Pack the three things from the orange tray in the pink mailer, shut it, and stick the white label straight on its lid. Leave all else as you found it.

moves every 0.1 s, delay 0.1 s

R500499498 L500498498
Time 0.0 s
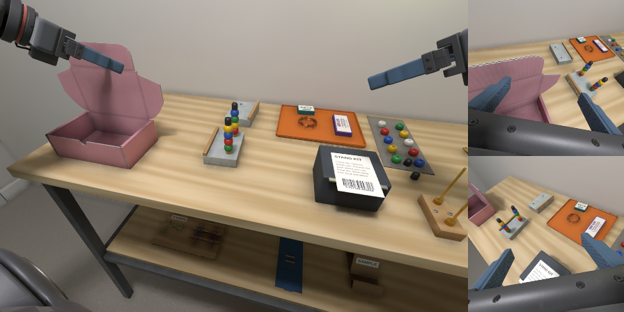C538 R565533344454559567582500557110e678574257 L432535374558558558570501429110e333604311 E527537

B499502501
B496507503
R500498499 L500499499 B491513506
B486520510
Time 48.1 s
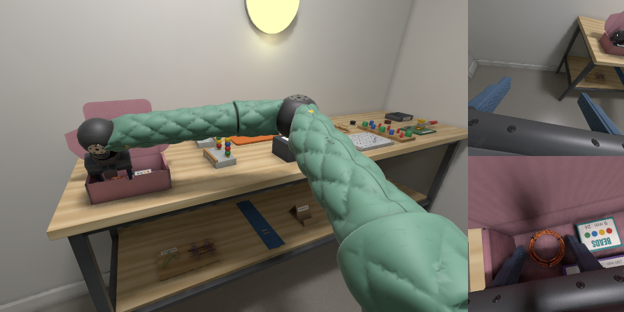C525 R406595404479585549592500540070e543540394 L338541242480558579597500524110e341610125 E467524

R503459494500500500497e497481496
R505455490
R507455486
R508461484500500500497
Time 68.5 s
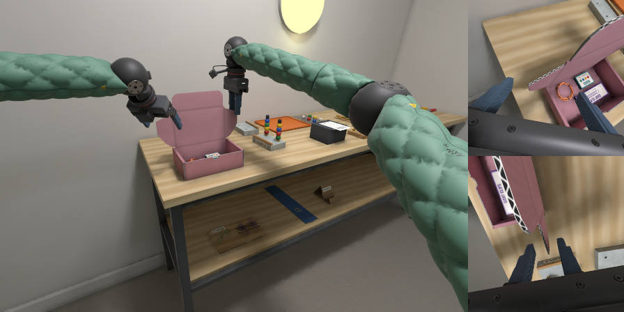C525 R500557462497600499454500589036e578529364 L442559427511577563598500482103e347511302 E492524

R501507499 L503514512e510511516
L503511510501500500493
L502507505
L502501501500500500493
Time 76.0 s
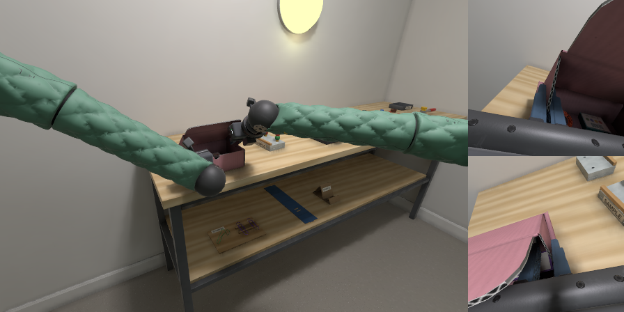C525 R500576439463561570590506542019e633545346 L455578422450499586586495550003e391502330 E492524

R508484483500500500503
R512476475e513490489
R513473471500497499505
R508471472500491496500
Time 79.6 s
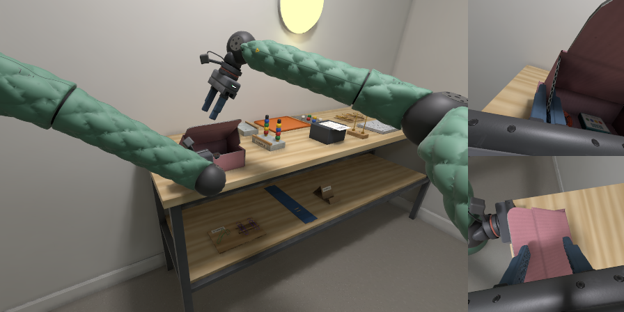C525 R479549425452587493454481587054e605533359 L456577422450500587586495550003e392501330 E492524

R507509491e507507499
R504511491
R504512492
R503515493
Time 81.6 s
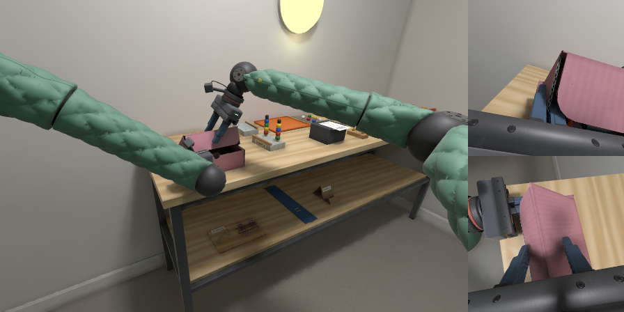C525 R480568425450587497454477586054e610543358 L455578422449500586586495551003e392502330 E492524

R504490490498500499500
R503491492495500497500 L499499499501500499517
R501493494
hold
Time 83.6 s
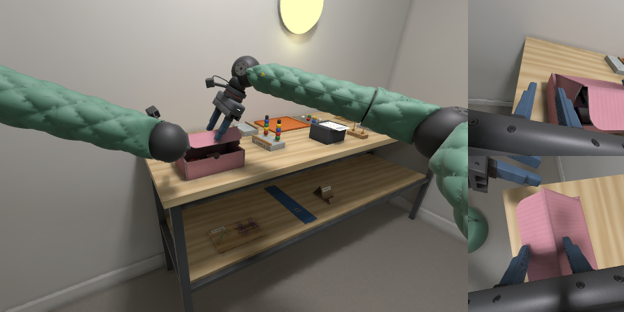C525 R482564421452587493453481586054e612540357 L448568410475543587595494531032e362493306 E492524

L489492525485509492500e485508492
L489492525485509492503e489508496
L491493525485510493500e495508502
L494494527485510493503e500510508
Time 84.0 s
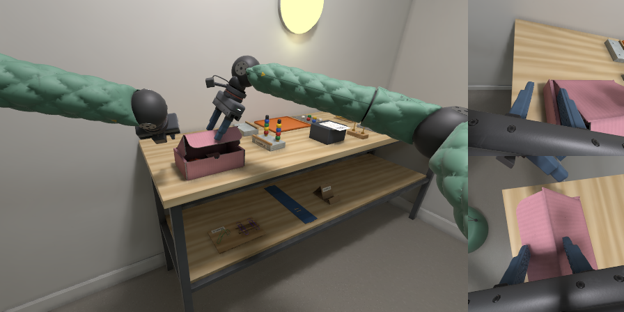C525 R482564421452587494453481586054e612540357 L443565421491563577597489520040e355495300 E492524

L501497530486510492500e506514517
L508502532486509492505
L518506536486509493500
L525510539485509493505
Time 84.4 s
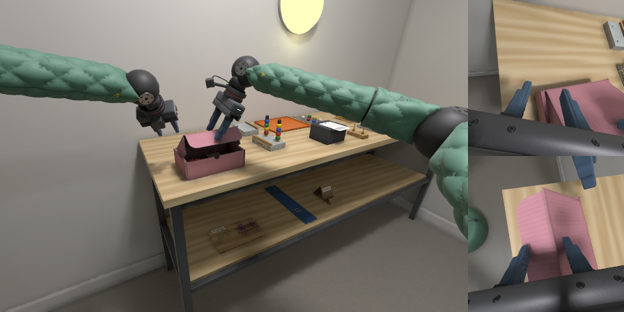C525 R482564421452588494453481586054e612540357 L444565434508578562598482510048e356498304 E492524

L530512541486509493500
L529514539487509493500
L524520530489508495500
L517525519493505496500
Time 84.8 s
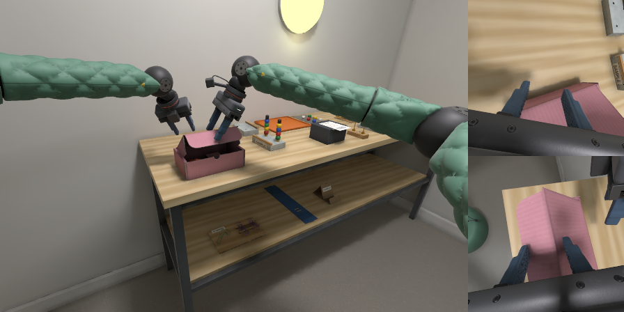C525 R482564421452587493453481586054e612540357 L456571450523587543596474502053e367510321 E492524

L509526506497502498500
L504522497
L504514491e503509505
L504505488
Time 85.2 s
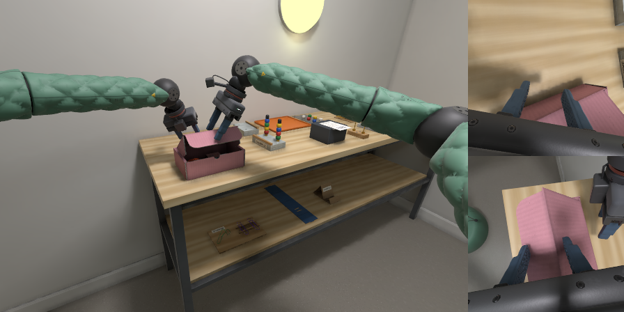C525 R482564421452587494453481586054e613540357 L459582453526589538596471500053e372519327 E492524

L504499489
L503500491
L502500495
hold
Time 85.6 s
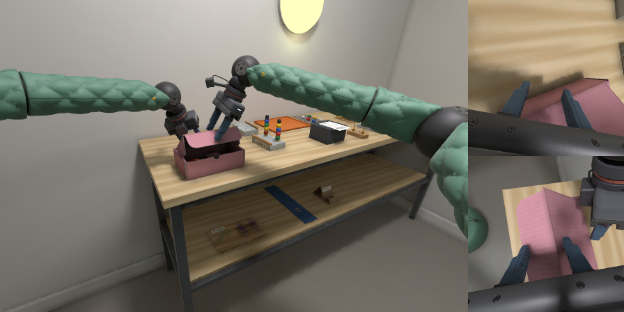C525 R482564421452587494453481586054e612540357 L461583449526588539596472500053e371518326 E492524

hold
hold
R498502501502500501500
R497505504505500503500
R496507506
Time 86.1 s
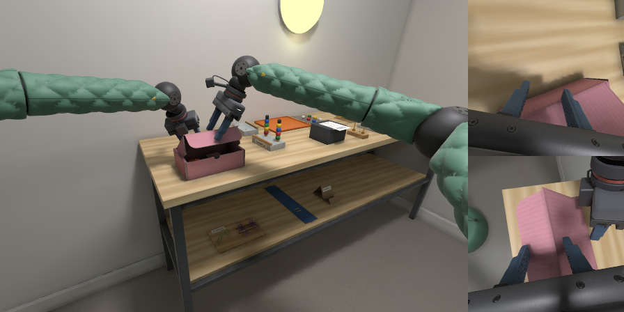C525 R482564421452587494453480586054e613540357 L461583449526588539596471500053e371518326 E492524

R495507508
R495509507499500499500
R496510505497500498500
R498512502
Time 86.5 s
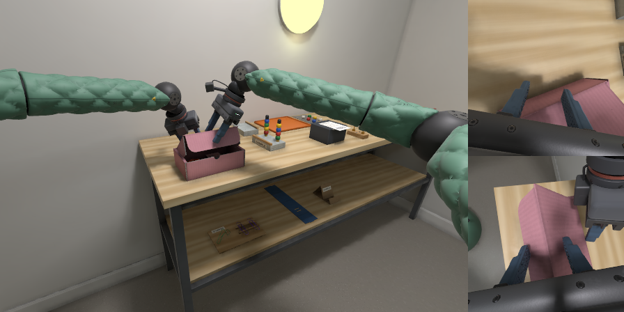C525 R480567424450586497454476585054e611542358 L461583449526588539596471500053e371518326 E492524

R500513499500500500500
R501514496
R502513495
R502513493498501498500
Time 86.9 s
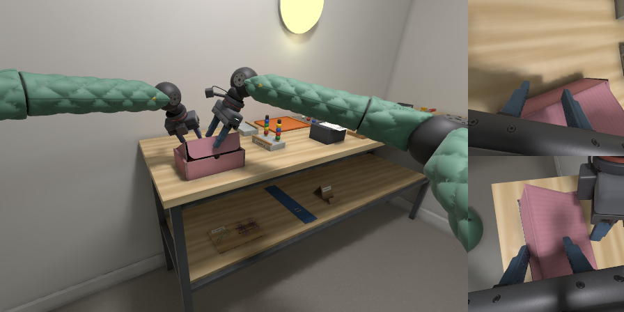C525 R480572425451587495453479586055e612545358 L461583449526588539596471500053e371518326 E492524

R503515491494500496506
R504520490489500494500
R503524491486500492500
R503527492487500492500
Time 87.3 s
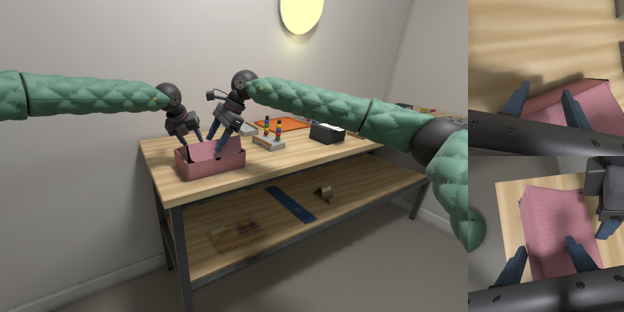C525 R481573423452587492454482587064e612545359 L461583449526588539596471500053e371518327 E492524

R502530492489500493500
R502531492
R503531493491499493507
R503531493
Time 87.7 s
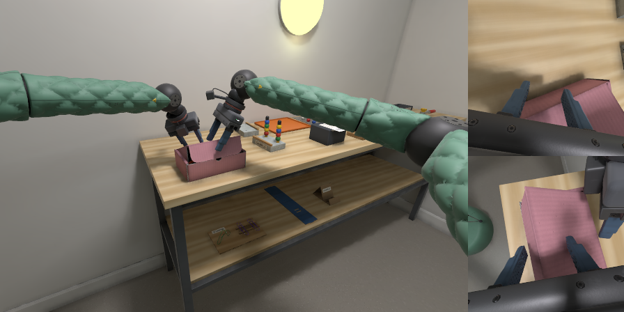C525 R482573423453587489454486588065e611546360 L461584450526588539596471500053e372519328 E492524

hold
hold
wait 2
R502525494494501495500
R501518495498501497505e496504502
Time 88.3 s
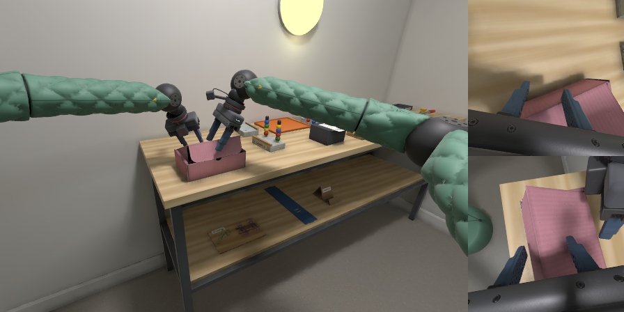C525 R482573424453588488453486587065e611546360 L461583450526588539596471500053e372519328 E492524

R500510497503501499500
R500503499507500501504
R500499499511500504500
R500497498515500507504
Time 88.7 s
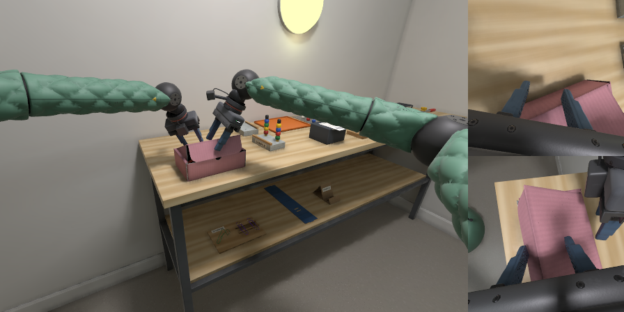C525 R481573423450587495454478586060e613545357 L461583450526588538596471500053e372518327 E492524

R500497497514500507504
R499498499510500506500
R497500502
R496502504500500500500
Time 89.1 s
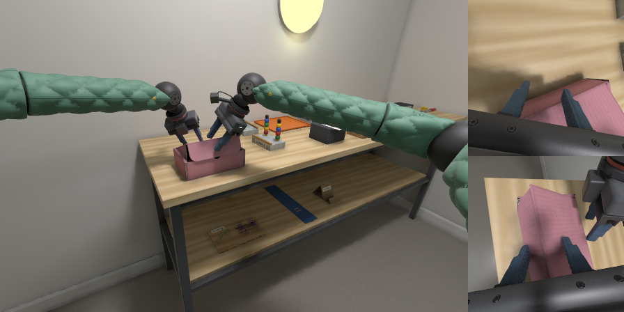C525 R481572422443582510456459580053e620547354 L461583449526588539596472500053e371517326 E492524

R496503504498500499500
R496503504498500499500 L500500498500501500503
L501500497500501500503
R497502502 L502500497499501500503
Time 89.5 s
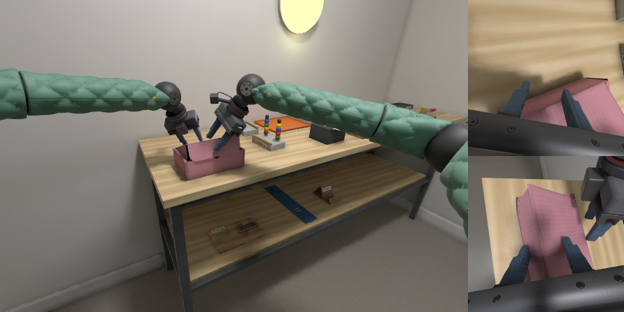C525 R481573424444582508456461581054e619547355 L461583450526588539596472501052e371517326 E492524

hold
hold
L500502497500501500500
L500502498
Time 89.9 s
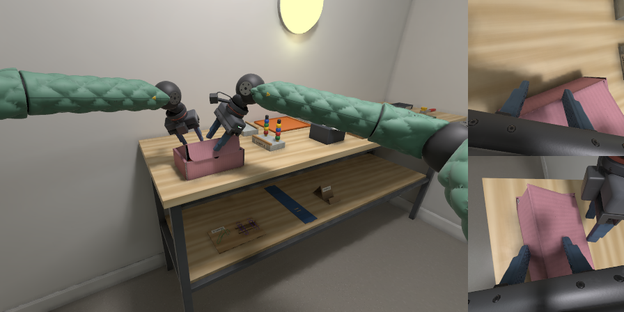C525 R481573424444582508456462581053e618547356 L461582450526588539596472501055e371517327 E492524

hold
hold
hold
R497500501
R497498501
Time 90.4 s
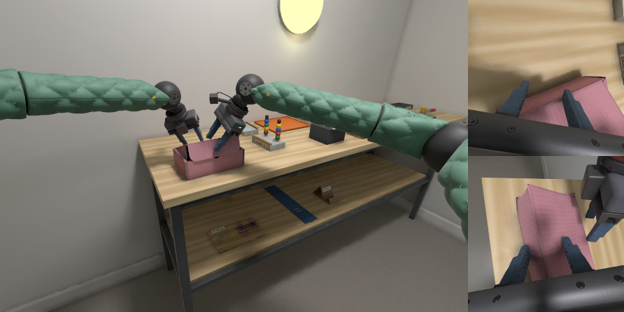C525 R481573424444582508456462581053e618548356 L461582450527588539596471500055e371518327 E492524

R497495501
R497493501
R497492501
R497493501
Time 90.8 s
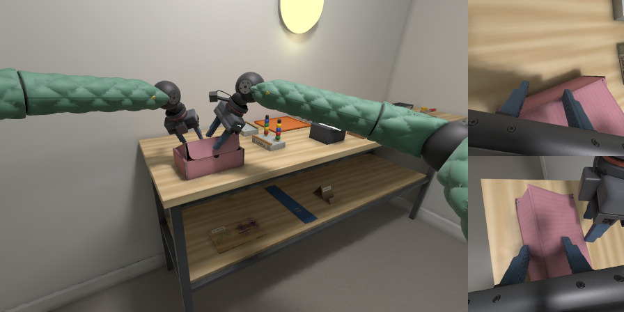C525 R480572425444582508456462581053e618547355 L461582449527588539596471500055e371518326 E492524

R497494501
R497496501
R497497501
hold
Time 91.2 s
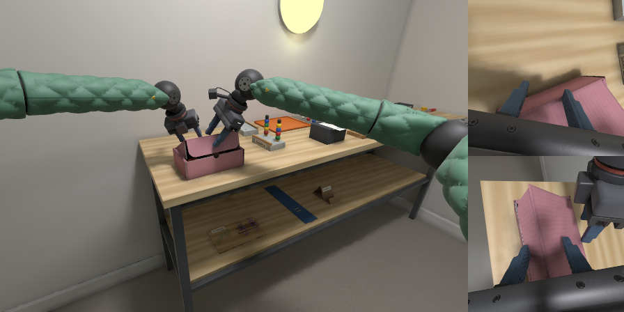C525 R480570425444582508456462581053e617546356 L461582450527588539596471500055e371517326 E492524

hold
hold
R498500501
R497500502
R496501503
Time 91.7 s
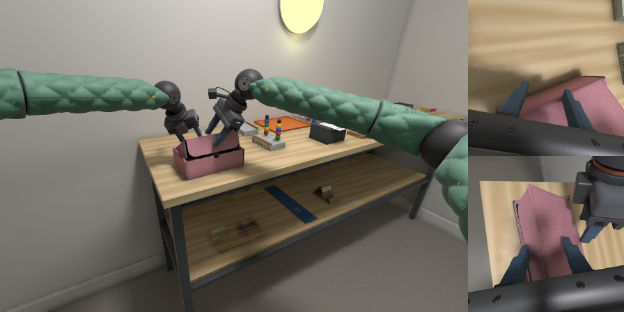C525 R480570426444582508456461581053e617546356 L461582449527588539596471500055e371517326 E492524

R496502503
R496504502
R497505501
R498505500e496503502
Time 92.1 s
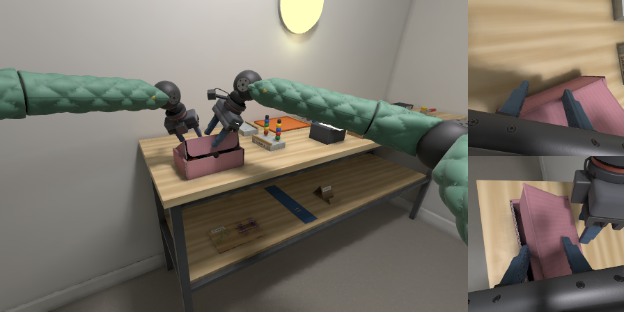C525 R479571427444582508456462581053e616547357 L461582450527588539596471500055e371517326 E492524

R499504500e496502502
Re495505503
hold
hold
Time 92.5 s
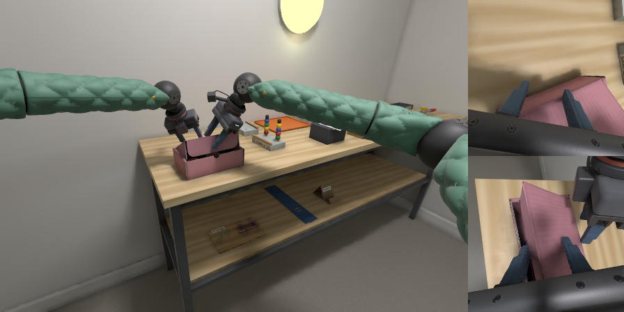C525 R479572427444582508456461581053e616546356 L461582449527588539596471500055e371518326 E492524

hold
R500502498498500498500
R501504497495498497500
R501506496492498496500
R502508495490498495500
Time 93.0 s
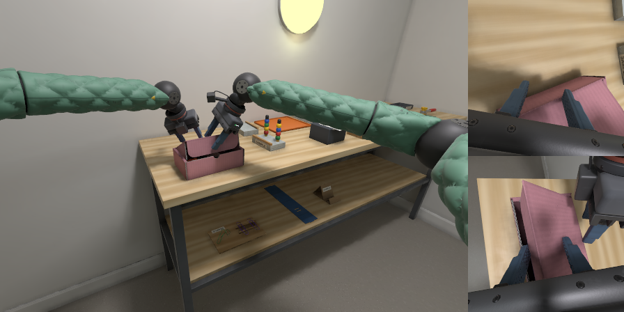C525 R479573427445583506455465582053e615547357 L461582449527588539596471500055e371518326 E492524

R502507495491499494500
R502505495493499495500
R501503496496500497500
hold
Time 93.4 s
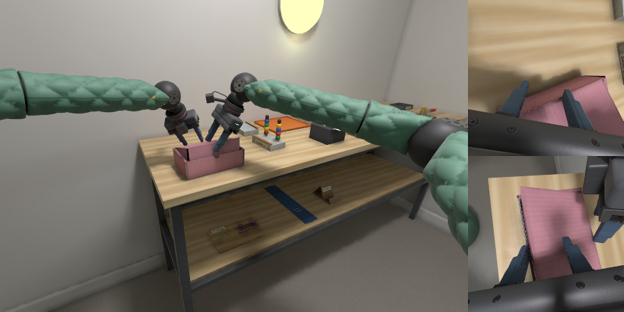C525 R480575425451587495451477584054e611546358 L461582449527588539596471500056e371518326 E492524

hold
hold
hold
R501503496495500497505
R503505493491500495509
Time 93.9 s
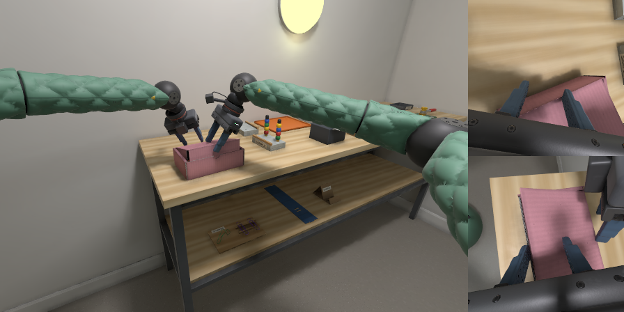C525 R480576425451587494451478585053e611546358 L461582449527588539596471500055e371518326 E492524

R503508492489500494500
R503509493491500494500
R502509495493499496500
R501507497496499498500
